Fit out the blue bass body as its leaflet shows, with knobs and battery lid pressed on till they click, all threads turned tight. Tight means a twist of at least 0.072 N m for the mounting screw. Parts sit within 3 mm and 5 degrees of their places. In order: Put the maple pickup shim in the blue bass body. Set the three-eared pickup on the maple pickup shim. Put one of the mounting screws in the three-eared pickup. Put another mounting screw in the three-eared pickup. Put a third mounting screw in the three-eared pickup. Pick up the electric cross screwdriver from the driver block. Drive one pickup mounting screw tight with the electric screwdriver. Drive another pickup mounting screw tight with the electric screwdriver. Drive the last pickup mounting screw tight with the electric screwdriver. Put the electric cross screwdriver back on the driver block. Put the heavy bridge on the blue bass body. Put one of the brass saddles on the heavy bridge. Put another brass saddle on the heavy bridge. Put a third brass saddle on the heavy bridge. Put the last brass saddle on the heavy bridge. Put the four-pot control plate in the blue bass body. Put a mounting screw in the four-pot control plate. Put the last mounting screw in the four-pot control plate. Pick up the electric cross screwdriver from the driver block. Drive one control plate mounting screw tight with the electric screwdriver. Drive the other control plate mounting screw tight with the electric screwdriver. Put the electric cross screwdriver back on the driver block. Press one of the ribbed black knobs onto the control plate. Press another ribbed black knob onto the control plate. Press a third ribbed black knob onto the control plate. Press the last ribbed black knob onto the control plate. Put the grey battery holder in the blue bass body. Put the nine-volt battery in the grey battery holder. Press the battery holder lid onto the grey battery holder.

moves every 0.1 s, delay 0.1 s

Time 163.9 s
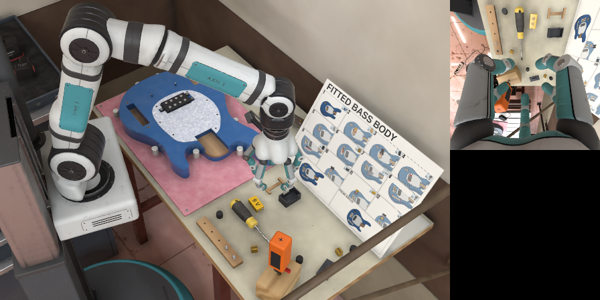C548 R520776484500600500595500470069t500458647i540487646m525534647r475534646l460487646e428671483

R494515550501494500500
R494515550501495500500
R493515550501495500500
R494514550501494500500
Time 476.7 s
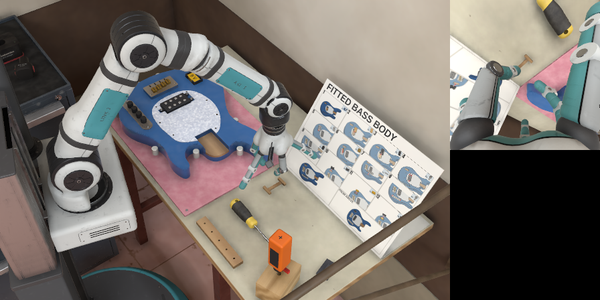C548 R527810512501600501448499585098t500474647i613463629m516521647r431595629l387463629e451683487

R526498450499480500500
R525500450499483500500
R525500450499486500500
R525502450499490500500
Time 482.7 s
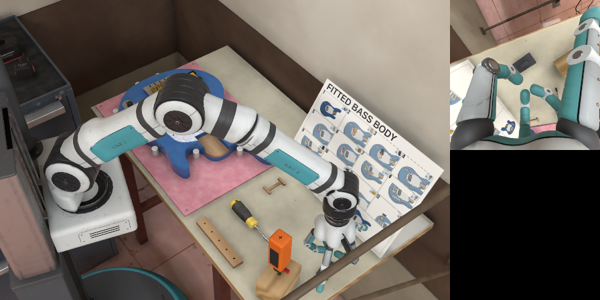C548 R557819450500600500420500561023t500480632i612464630m511515631r489516631l389464631e472701464

R499525500l497499497
R499530500i503499497
R499529501i503499497r500500501
R499524501
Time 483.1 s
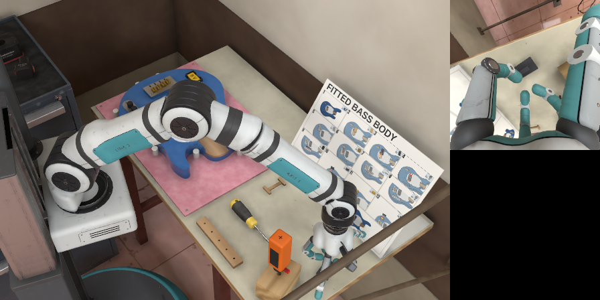C548 R557831451500600500420500561026t500479633i612464630m512517632r487517632l389464631e476708463

R499518500
R499514500
R498510500
hold
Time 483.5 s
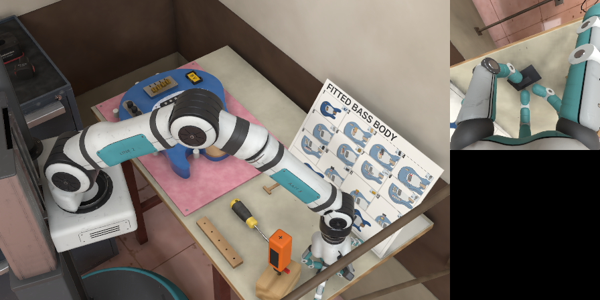C548 R557838451500600500420500561026t500479633i612464630m512517632r487517633l388464630e479711463

R499500500
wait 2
Rt500504500i501500499m498498501r502497500l499499499
Rt500505500m498496501r503496500
Rt500505500m497496500r503496500
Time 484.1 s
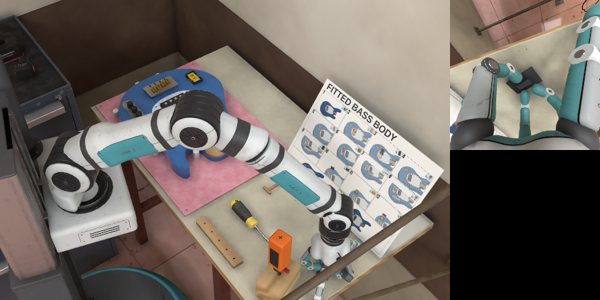C548 R557839451500600500420500561024t500481633i611464631m512516633r488516633l388464630e479711463

Rt500505500m497495500r503496500
Rt500499500m497496500r503496500
Rt500498500m497496500r503496500
Rt500498500m497496500r503496500
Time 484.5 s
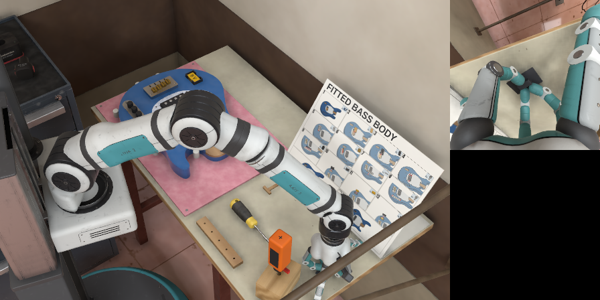C548 R557838451500600500420500561014t500484633i611464631m508511633r492511633l388463630e479711463

Rm497496500r503496500
Rm496496500r504496500
Rm499499499r501499499
Rt500503498i501499499m498499498r502499498l501501501
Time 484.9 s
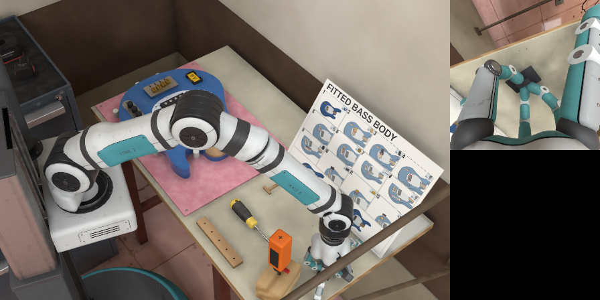C548 R557838451500600500420500561010t500482633i611464631m507507634r493508634l388463630e479711463

Ri499500501m498499497r502499497l503501503
Rt500504498i498501502l504501503
Ri497501503l504501503
Rl503501503
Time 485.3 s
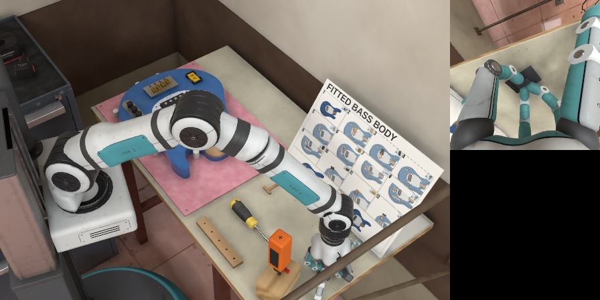C548 R557838451500600500420500561010t500483633i609465633m507508633r493508633l392465633e479711463

Rl505502504
Ri498500501l505502504
Rl503501502
Ri498501501l502501501
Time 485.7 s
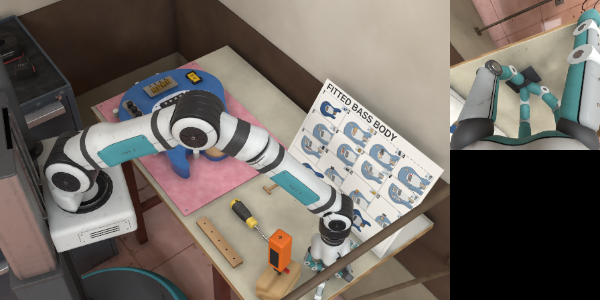C548 R557838451500600500420500561010t500483633i606465635m507508633r493508633l397466637e479711463

Ri496501503l502501501
Ri496502503
hold
R499494500
R499483500
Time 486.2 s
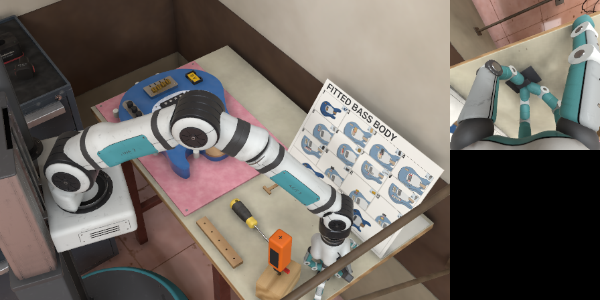C548 R557838451500600500420500561010t500483633i602467638m507508633r493509633l399467638e478711463

R499469501
R497457504500499500500
R492454512500497500500
R485461525500495500500
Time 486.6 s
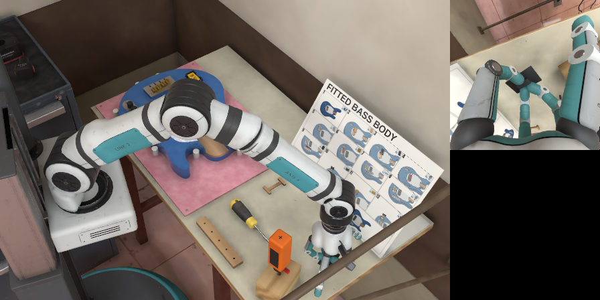C548 R555819454500600500419500558010t500483633i602467638m507508633r493509633l399467638e472701465

R480473537500493500500
R476484544500491501500
R475493546500490501500
R474498546500490500500
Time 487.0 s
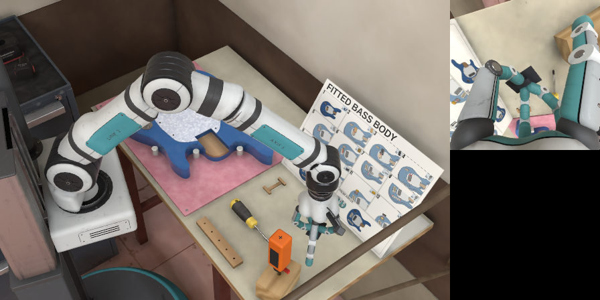C548 R546814471500600500412500548010t500483633i602467638m507508633r493509633l399467638e463691473

R474499546501490500500
R474499546501490500500
R474500546500490501500
R474500547500490501500
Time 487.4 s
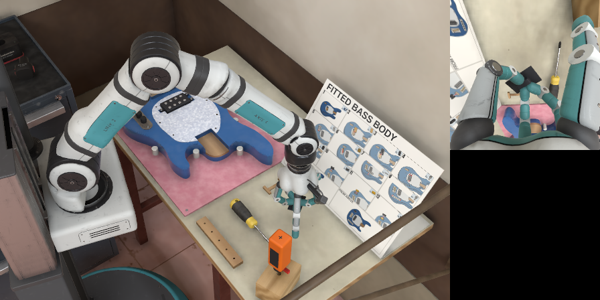C548 R535814492500600499406500534010t500483633i602467638m507508633r493509633l399467638e457686482

R474500546501490500500
R474499546501491500500
R474500546500491500500
R475500546500490500500
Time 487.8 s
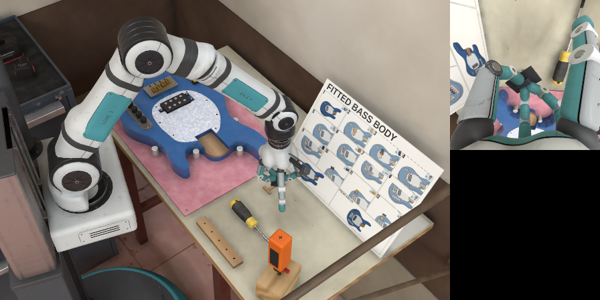C548 R522814516500600499402501518010t500483633i602467638m507508633r493509633l399467638e451684490

R475500545501490501500
R475499545501490501500
R474499545501490500500
R474500545501490500500
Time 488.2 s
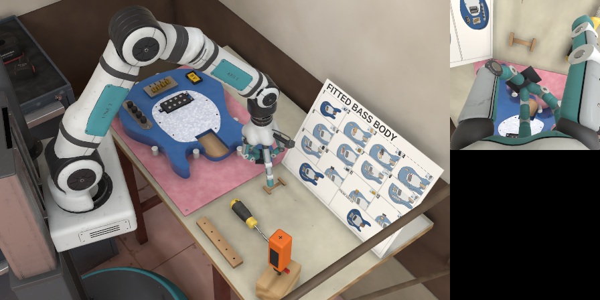C548 R513814534500600499400500505010t500483633i602467638m507508633r493509633l399467638e447683498

R474500545501491500500
R475499546501491500500
R475499546501490500500
R474500545500490501500
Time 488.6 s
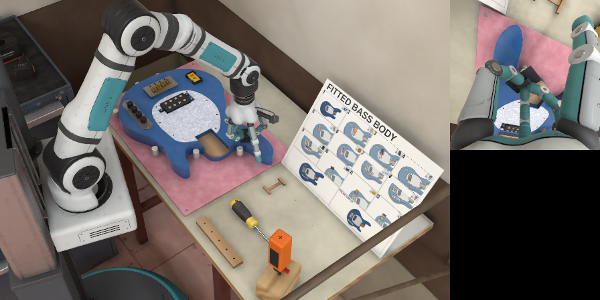C548 R502815554500600500401500490010t500483633i602467638m507508633r493509633l399467638e443684506

R474500545500490501500
R475499545501490500500
R475499545501490500500
R474499545501490500500
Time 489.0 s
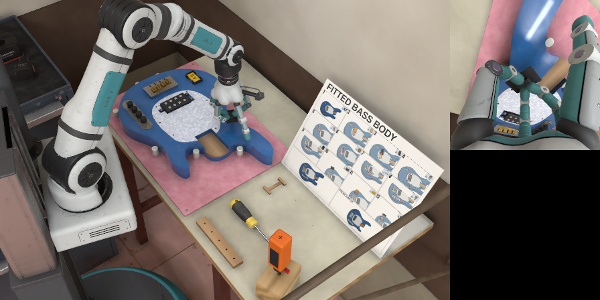C548 R489815578500600499404500473010t500483633i602467638m507508633r493509633l399467638e439687516

R474500545501491500500
R475499546501491500500
R475499545500490501500
R475499545500490501500
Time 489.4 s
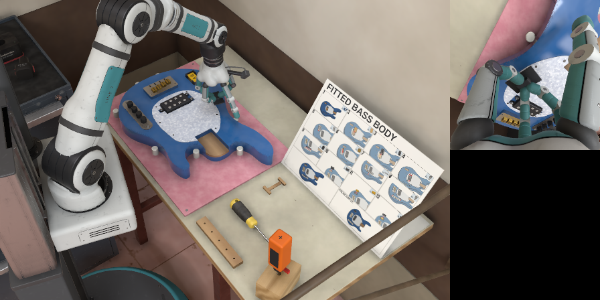C548 R480815596500600499408500461010t500483633i602467638m507508633r493509633l399467638e436692526

R474500545501490500500
R474500545501490500500
R475500545501491500500
R476502543501491500500
